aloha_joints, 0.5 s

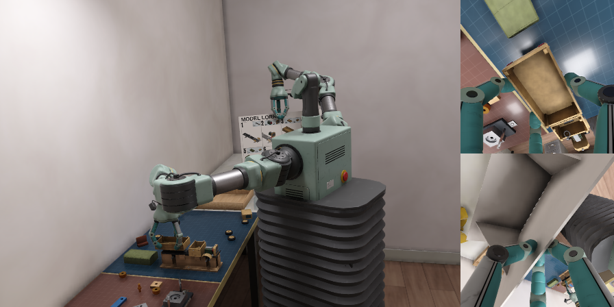R joints 141 49 -131 61 -115 153 -6, 445 -436 393, -17 19 -97, -63 73 26, 0, tips 0 -8 146, 5 5 146, -5 5 146. L joints 111 84 -116 123 -123 103 -61, 344 432 91, 0 0 -100, 40 -92 0, 67, tips 0 48 146, 31 -22 145, -31 -22 146. Torso joints 320. Base. Camera -705 1280 704, 64 -73 -23, -76 -64 -8
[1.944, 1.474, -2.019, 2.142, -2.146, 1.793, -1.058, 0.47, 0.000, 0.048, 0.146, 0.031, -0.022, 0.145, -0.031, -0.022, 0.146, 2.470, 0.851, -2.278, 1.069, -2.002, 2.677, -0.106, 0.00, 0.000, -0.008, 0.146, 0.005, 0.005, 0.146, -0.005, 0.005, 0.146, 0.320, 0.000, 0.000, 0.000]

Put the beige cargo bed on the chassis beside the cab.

[1.942, 1.515, -2.012, 2.206, -2.170, 1.784, -1.027, 0.37, 0.000, 0.030, 0.144, 0.022, -0.010, 0.142, -0.022, -0.010, 0.143, 2.473, 0.847, -2.284, 1.064, -2.002, 2.682, -0.113, 0.19, 0.000, 0.015, 0.130, -0.022, -0.013, 0.121, 0.021, -0.012, 0.123, 0.320, 0.000, 0.000, 0.000]
